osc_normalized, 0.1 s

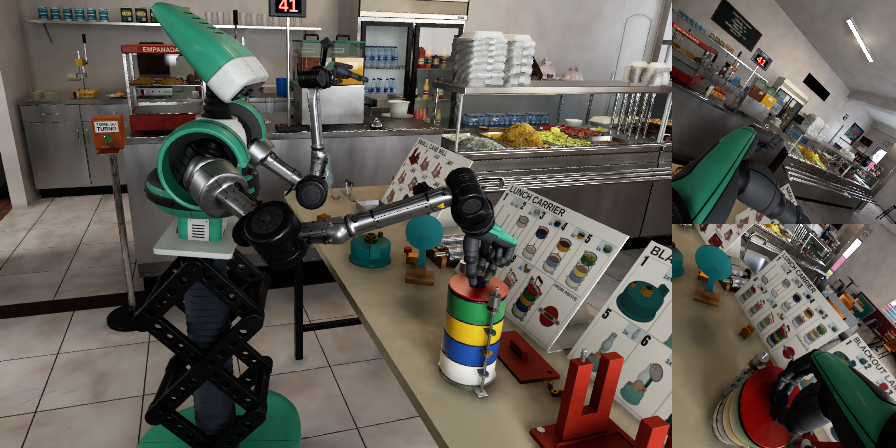R 584 -428 221, 1 0 -100, 75 66 1, 18, tips 15 29 125, 24 60 125, 6 63 125, -10 43 56, -22 41 51. L 404 379 531, 90 40 -17, 36 -91 -21, 96, tips 15 12 123, 21 -106 124, 4 -106 125, -13 -107 122, -28 -104 102. Base. Camera 266 -1282 646, 5 94 -35, 100 -4 2

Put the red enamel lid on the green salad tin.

[-0.002, 0.000, -0.011, 0.000, 0.000, 0.000, 0.93, 0.000, 0.000, 0.000, 0.000, 0.000, 0.000, 0.000, 0.000, 0.000, 0.000, 0.000, 0.000, 0.000, 0.000, 0.000, 0.000, 0.000, 0.000, 0.000, 0.000, 0.000, -1.00, 0.000, 0.000, 0.000, 0.000, 0.000, 0.000, 0.000, 0.000, 0.000, 0.000, 0.000, 0.000, 0.000, 0.000, 0.000, 0.000, 0.000, 0.000]
